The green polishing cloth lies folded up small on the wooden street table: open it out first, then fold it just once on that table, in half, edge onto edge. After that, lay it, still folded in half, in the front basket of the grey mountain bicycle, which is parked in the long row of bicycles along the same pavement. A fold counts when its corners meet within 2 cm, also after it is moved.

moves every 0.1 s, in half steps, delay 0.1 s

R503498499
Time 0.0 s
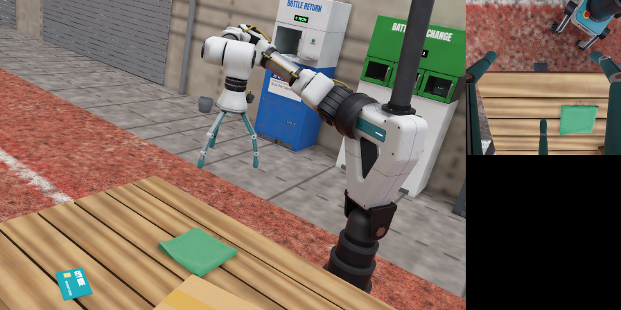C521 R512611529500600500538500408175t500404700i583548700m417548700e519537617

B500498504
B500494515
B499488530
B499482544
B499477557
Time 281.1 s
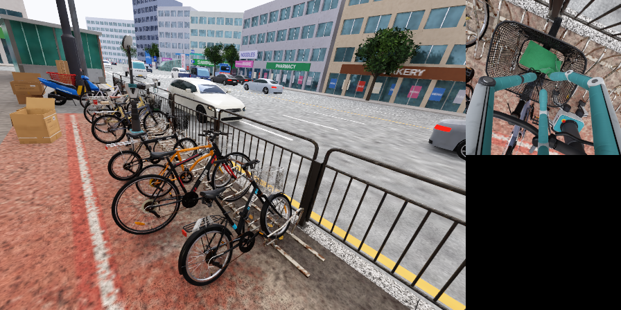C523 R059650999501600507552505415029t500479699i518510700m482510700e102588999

hold
hold
hold
hold
hold
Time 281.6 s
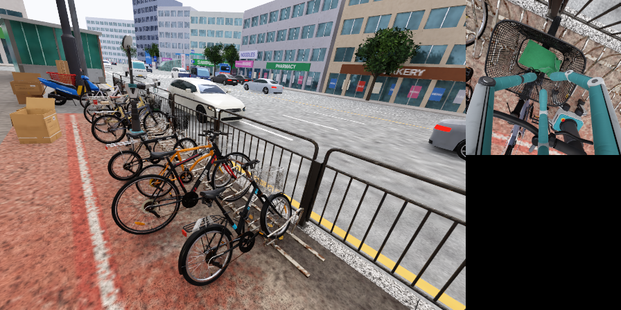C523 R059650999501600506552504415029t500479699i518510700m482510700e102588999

hold
hold
hold
hold
hold
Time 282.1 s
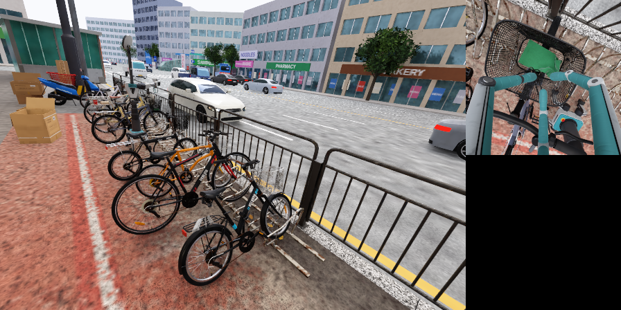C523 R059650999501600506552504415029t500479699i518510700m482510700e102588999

done
